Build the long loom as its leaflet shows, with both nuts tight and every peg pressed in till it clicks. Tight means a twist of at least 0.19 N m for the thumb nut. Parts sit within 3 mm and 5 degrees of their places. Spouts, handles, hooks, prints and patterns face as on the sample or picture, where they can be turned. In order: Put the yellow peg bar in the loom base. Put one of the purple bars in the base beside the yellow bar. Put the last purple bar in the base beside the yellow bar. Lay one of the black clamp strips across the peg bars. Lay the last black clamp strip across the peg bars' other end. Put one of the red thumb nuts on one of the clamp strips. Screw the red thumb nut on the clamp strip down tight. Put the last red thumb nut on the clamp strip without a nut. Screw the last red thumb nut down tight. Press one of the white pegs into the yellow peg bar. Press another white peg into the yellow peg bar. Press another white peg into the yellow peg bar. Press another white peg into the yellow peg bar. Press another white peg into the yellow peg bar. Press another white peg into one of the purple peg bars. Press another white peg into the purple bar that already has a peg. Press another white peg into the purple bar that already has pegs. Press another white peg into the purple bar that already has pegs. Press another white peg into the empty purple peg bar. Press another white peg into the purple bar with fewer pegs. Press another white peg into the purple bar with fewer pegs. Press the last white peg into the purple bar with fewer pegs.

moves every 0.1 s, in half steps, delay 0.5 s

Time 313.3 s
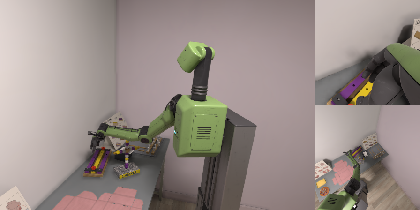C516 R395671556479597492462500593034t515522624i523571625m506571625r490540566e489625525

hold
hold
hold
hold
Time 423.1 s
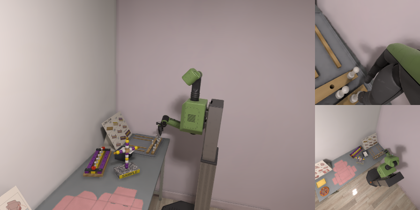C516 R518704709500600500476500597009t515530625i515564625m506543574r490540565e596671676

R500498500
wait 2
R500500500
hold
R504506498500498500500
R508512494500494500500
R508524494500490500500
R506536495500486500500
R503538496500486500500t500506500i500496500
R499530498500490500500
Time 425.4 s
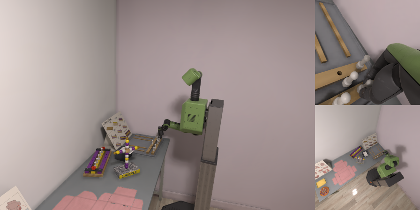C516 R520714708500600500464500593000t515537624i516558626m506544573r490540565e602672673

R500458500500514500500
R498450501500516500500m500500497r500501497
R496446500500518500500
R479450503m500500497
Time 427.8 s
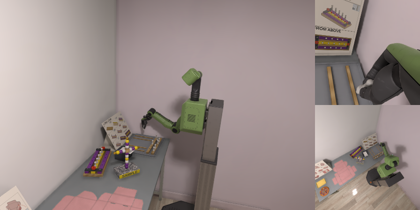C516 R476691715500600500443500582000t515538624i516557625m506545563r490542556e555670673

B503500556
B504500564
B505500570
R498500499 B505500574
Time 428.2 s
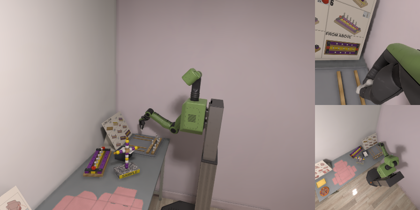C516 R468691709500600500439500579000t515538624i516557625m506545563r490543556e551670672

B505500576
B505500578
B505500577
B505500576
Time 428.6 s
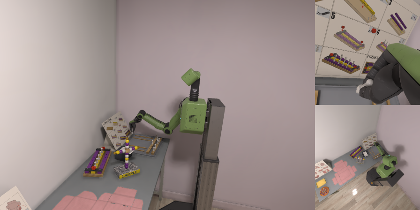C516 R446691686500600500426500567000t516538624i516557625m506545563r490543556e535670665

B504500572
B504500566
B504500559
B504500551
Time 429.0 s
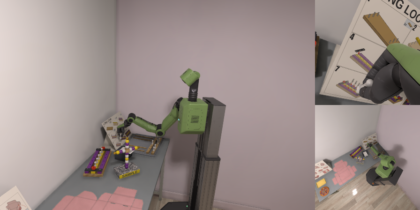C516 R424691652500600500412500548000t516538624i516557625m506545563r490543556e516670653

R500500500 B503500542
B502500531
R501500503 B501500519
B501500508
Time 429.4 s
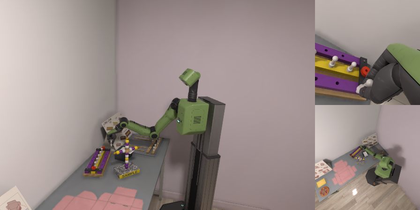C516 R412691617500600500404500528000t516538624i516557625m506545563r490543556e501670637

R501500503
hold
hold
hold
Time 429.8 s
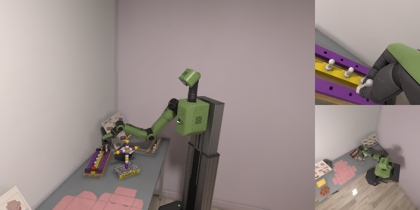C516 R408691597500600500401500516000t516538624i516557625m506545563r490543556e494670626

E495500
E475500
E445500
E411500
E384500
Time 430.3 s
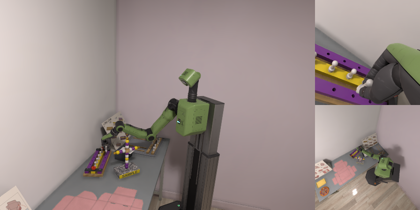C516 R408691596500600500401500516000t516538624i516557625m506545563r490543556e493670625

E369500
E368500
E383500
E410500
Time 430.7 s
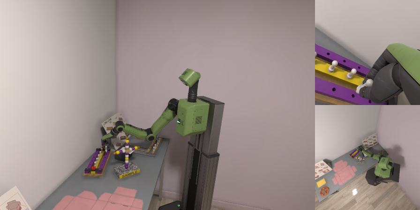C516 R408691597500600500401500516000t516538624i516557625m506545563r490543556e493670625

E445500
hold
hold
hold
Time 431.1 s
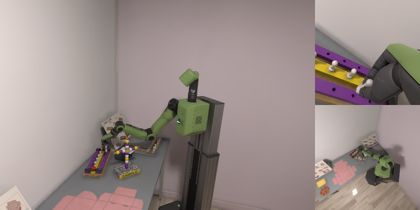C516 R408691597500600500401500516000t516538624i516557625m506545563r490543556e493670625

hold
hold
hold
R489500491500496500500
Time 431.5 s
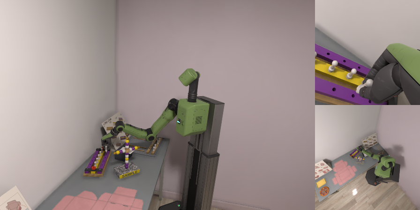C516 R408691597500600500401500516000t516538624i516557625m506545563r490543556e493670625

R475500476500492500500
R455502458499486498500
R441504443499482498500
R429504432500478500500
R425504427500474500500
R434508433501476502500
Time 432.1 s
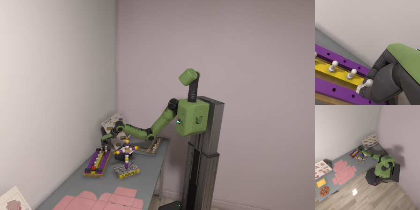C516 R407691596500600500401500515000t516538624i516557625m506545563r490543556e493669624

R447516446499482503500
R466530467499488503500
R483542485499494503500
R495544496499496503500
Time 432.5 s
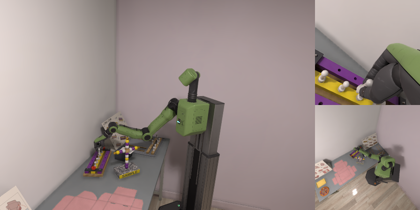C516 R395692584501600500400501502000t516538624i516557625m506545563r490543556e484663612

R500536500
R500520500
R500506500
hold
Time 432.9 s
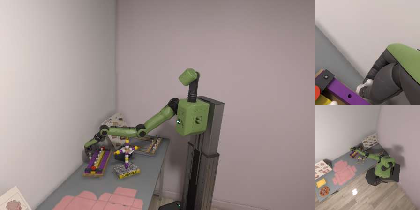C516 R383696573501600501401501488000t516538624i516557625m506545563r490543556e475652602

hold
R503504505500502500500
R506508508
R504506507
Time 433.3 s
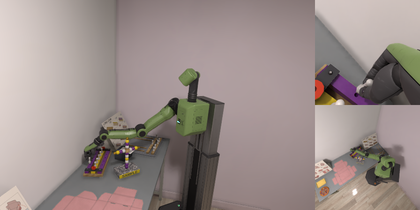C516 R382703572500600501401500486000t516538624i516557625m506545563r490543556e475652601

hold
R500506500t500511496
R500512500
R500510500
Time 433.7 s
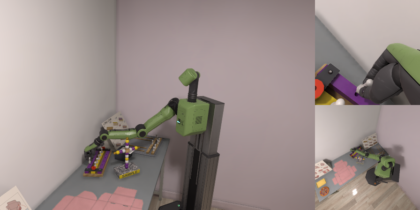C516 R383704573500600500401500487000t516538624i516557625m506545563r490543556e476652601

hold
hold
hold
hold
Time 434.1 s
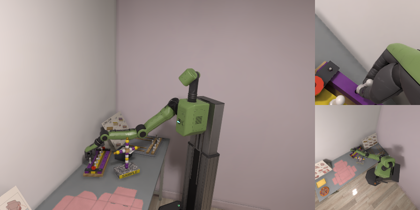C516 R383705573500600501401500487000t515538624i516558625m506545563r490543556e476653602

hold
R501500497
hold
hold
